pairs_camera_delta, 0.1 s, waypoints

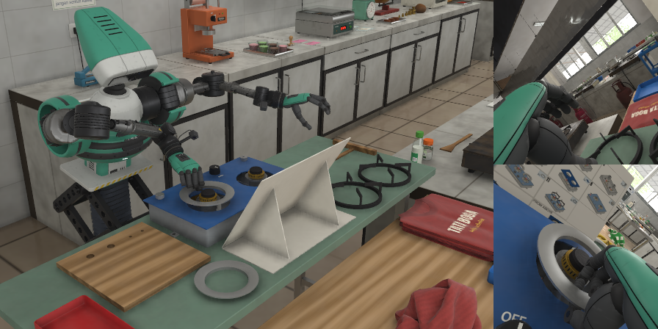R -160 90 1775, 18 97 19, 61 4 -79, 0, tips 18 37 104, 20 51 105, 6 45 62, -10 44 56, -22 42 51. L 254 -164 2001, 69 72 12, -68 59 43, 73, tips 15 -3 125, 21 -91 126, 4 -91 125, -12 -91 122, -27 -91 108. Base. Camera 872, 0 -92 -40

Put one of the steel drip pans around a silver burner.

R: position x=+0 y=+5 z=+2 rotation rx=+2.3 ry=-0.7 rz=+1.5 thumb thumb_x=+4 thumb_y=+15 thumb_z=-7 index index_x=+5 index_y=-17 index_z=-16 middle middle_x=+0 middle_y=+1 middle_z=-1 ring ring_x=+0 ring_y=+0 ring_z=-2 little little_x=+0 little_y=+0 little_z=+0 | L: position x=+0 y=+0 z=+0 rotation rx=+0.3 ry=+0.6 rz=+0.5 grip=-1 thumb thumb_x=+0 thumb_y=+0 thumb_z=+0 index index_x=+0 index_y=+0 index_z=+0 middle middle_x=-1 middle_y=-1 middle_z=+0 ring ring_x=+0 ring_y=+0 ring_z=+0 little little_x=+0 little_y=-2 little_z=-1 | base forward=+0 left=+0 turn_left=+0.0
